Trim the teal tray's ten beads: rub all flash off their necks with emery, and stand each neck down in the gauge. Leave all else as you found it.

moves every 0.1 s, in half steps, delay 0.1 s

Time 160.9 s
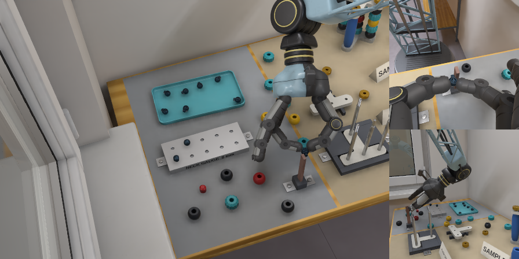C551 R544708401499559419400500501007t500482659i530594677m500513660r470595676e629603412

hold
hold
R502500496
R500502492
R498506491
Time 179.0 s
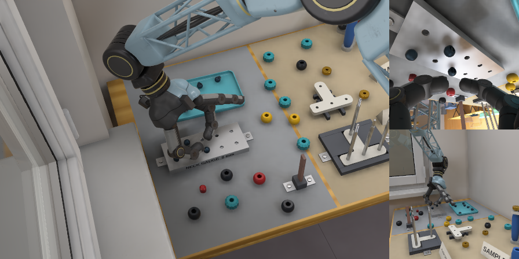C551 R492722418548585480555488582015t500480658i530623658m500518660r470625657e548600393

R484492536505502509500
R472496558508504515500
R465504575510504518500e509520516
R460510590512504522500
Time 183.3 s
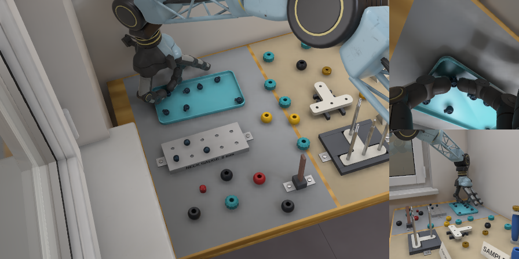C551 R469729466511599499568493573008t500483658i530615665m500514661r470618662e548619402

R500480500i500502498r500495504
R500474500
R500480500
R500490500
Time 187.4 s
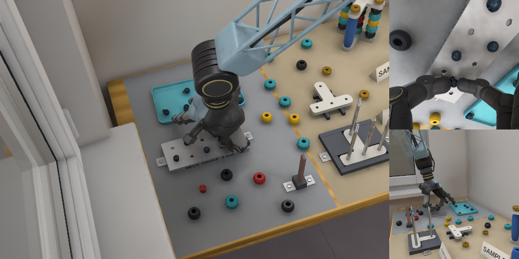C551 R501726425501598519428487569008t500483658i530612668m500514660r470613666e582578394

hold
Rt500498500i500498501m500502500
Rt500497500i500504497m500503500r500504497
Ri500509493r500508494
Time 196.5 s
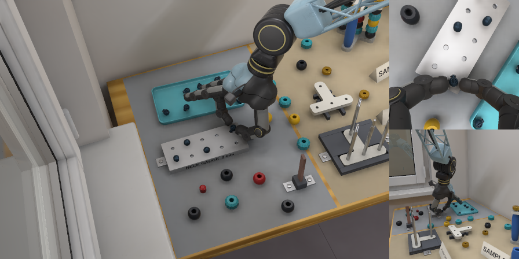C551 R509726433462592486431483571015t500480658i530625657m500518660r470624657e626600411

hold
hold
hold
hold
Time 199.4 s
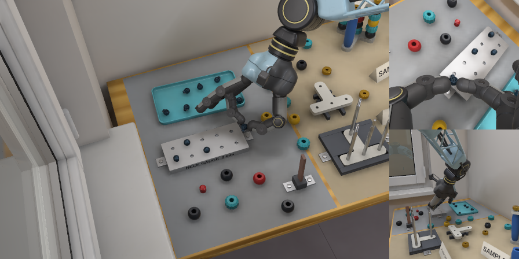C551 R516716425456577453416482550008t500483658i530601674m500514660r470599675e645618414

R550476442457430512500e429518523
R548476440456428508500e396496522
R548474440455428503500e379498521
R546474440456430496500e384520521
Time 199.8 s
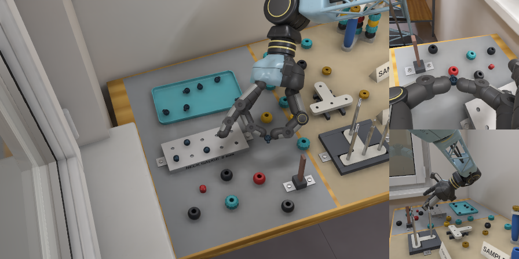C551 R529710410488551415402483503008t500483658i530596676m500514660r470595676e628623419

R543480443461436492500
R538494455472456493500
R528506469486478494500
R518506484
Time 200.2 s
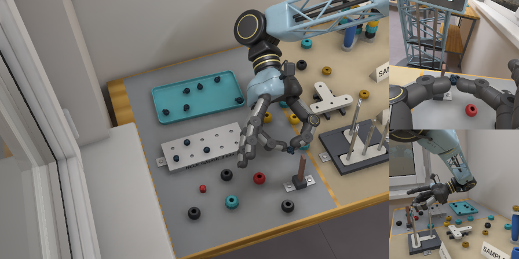C551 R537708401517534407404484476008t500483658i530596676m500514660r470595676e617628422

R506504495499496499500
hold
hold
hold
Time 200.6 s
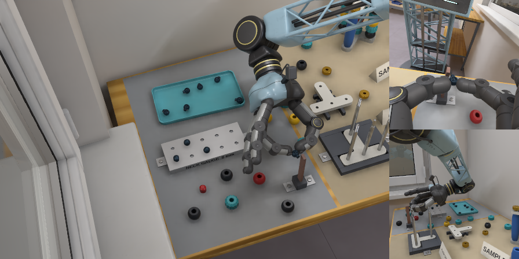C551 R539708400520532408405484474008t500483658i530596676m500514660r470595676e617629422

R502498496511496503500
R503498492519494507500
R503504492515496505500
R504516496
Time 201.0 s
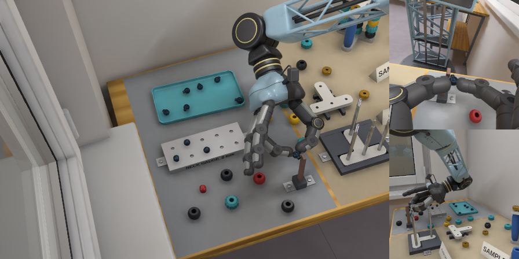C551 R539709398522541412406484470008t500483658i530596676m500514660r470595676e617624421

R503530500
R501538499
R501544499
R501544499
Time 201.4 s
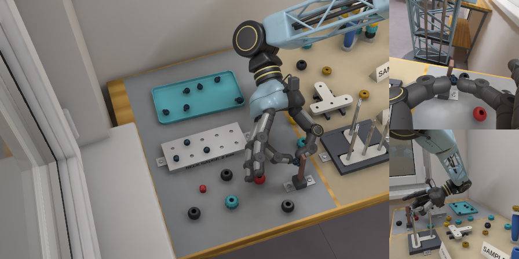C551 R539716398522541412406484469008t500483658i530596676m500514661r470595676e616628422

R499534501
R497522503
R497498503
R499474501503500500500
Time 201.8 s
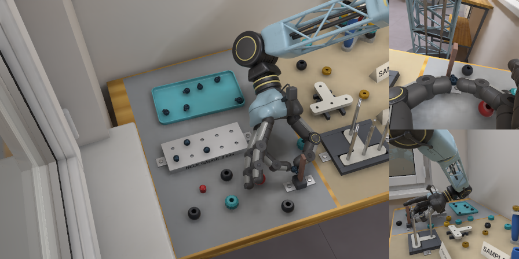C551 R539721399522541411406484470007t500483658i530596676m500514661r470595676e615632423

R500454500e510472493
R500446500
R501452499
R501464499
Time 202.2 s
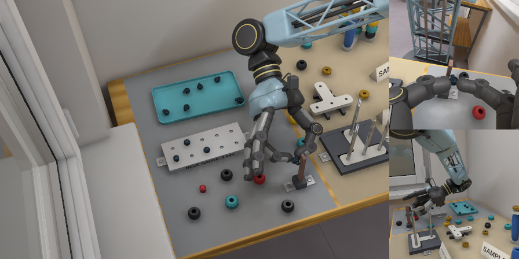C551 R539711399522543412406485469007t500483658i530596676m500514661r470595676e617624421

R503488497
R504510499
R503530497
R501540499
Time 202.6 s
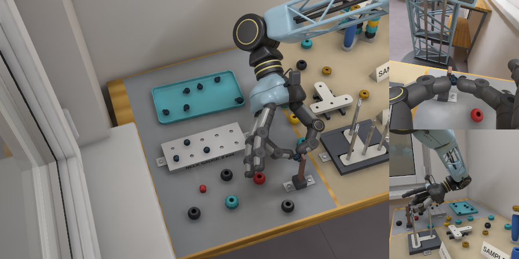C551 R539712398522542412406485469008t500483658i530596676m500514661r470595676e617625421

R501546499i500499500m500484490r500499500
R501544499
R499534501500500500500
R496522504
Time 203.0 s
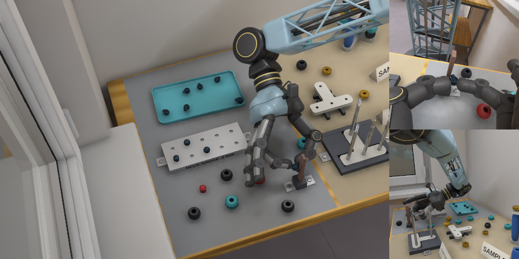C551 R539720398522542412406485469007t500483658i530594676m500514660r470594676e615630422

R497498503
R499476501
R500454500e512476495
R500448500
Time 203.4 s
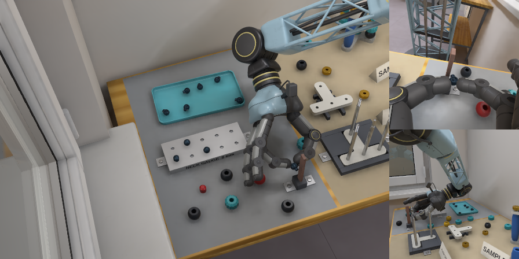C551 R539718399522542412406484469007t500483659i530594676m500514660r470594676e615629422

R500454500
R499466501
R499482501
R498492504
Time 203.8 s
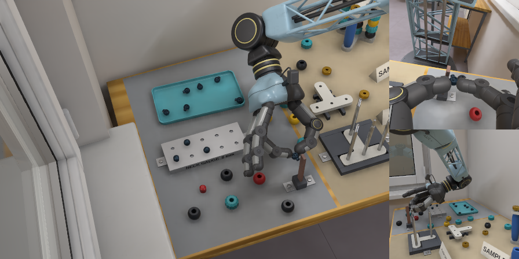C551 R538709399522542412406484469007t500483659i530594676m500514660r470594676e617623421

R498496504
hold
hold
hold
R504500496497502500500
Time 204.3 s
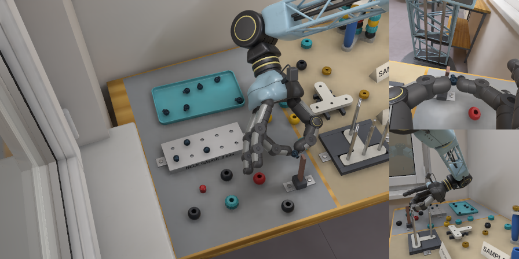C551 R538708400522542412406484469007t500483659i530594676m500514660r470594676e617623421

R507502493
R507508493497502500500
R504516496
R503530497
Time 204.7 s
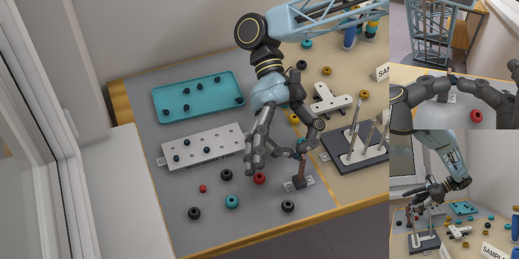C551 R539709398521540411406484471007t500483658i530594676m500514660r470594676e618624421

R501540499
R501546499
R503544500
R499534501
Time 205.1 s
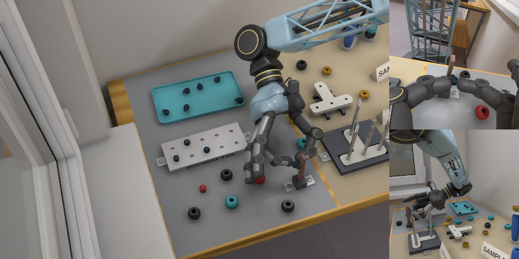C551 R539717398521540411406484471007t500483658i530594676m500514660r470594676e617629422

R497522503501500499500
R497498503
R499476501
R500456500e512478495
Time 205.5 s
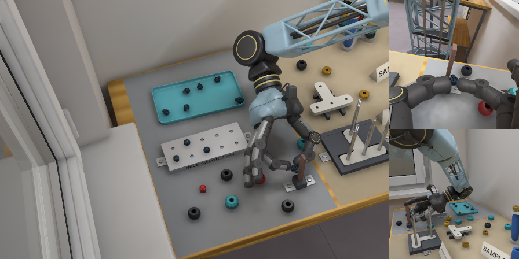C551 R539720399521540411406485471007t500483659i530594676m500514660r470594676e615632423

R500446500e515470492
R501452499
R503464497
R504488499
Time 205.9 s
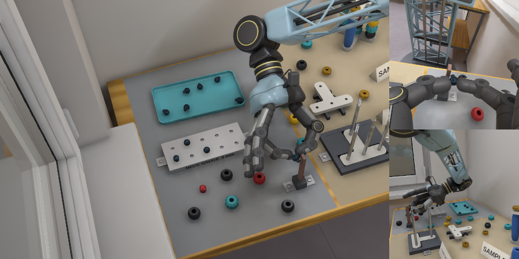C551 R539709399521541411406485471007t500483659i530594676m500514660r470594676e618624421

R504510499
R501530499
R501542499
R501546499
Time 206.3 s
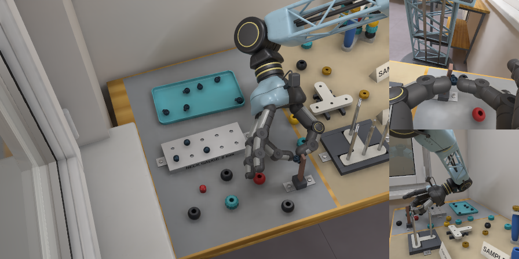C551 R539713399521540411406485471007t500483658i530594676m500514660r470594676e618626421

R501544499
R500536500
R497524500
R496498501
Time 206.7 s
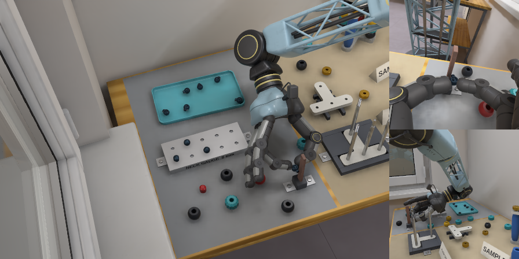C551 R539721399521540411406485471007t500483659i530594676m500514660r470594676e615632423

R499476501
R500456500501500501500
R501446499e515470492
R501452499
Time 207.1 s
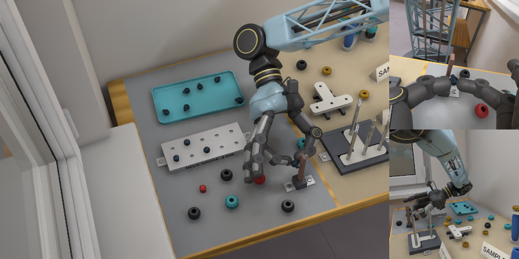C551 R539713399521541411406484471007t500483659i530594676m500514660r470594676e617627422

R503466500
R503488500
R504510499
R501528499
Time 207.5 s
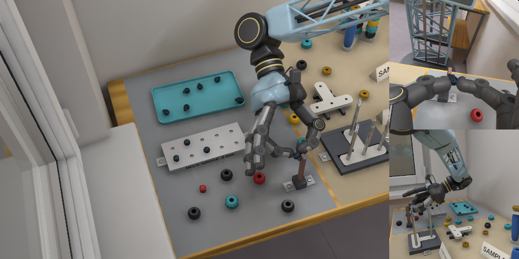C551 R539709399520541411406484471007t500483658i530594676m500514660r470594676e618624421

R501540499
R501546499
R501544499
R500536500
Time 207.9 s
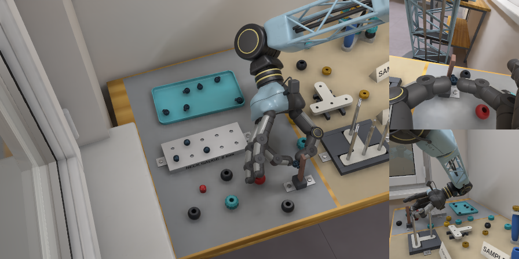C551 R539717399521541411406484471007t500483659i530594676m500514660r470594676e617629422

R496522501
R496498501
R499476501
R501456501
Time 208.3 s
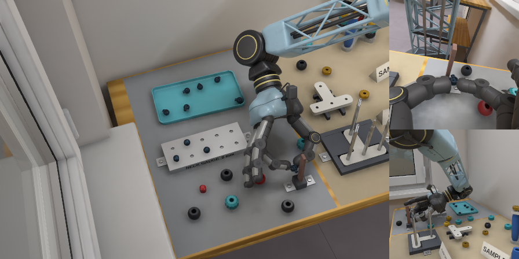C551 R539720399521541411406484471007t500483659i530594676m500514660r470594676e616632423

R500448500
R499454499e509478495
R500466500e507486496
R500482503
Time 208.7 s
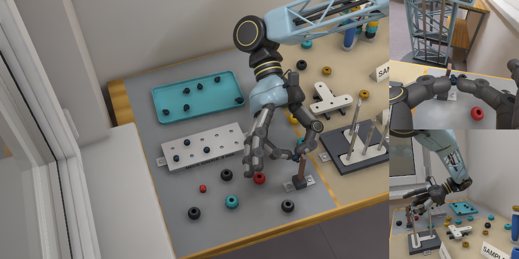C551 R539710399521541411406484471007t500483659i530594676m500514660r470594676e618625421

R497490503
hold
hold
R500500500
hold
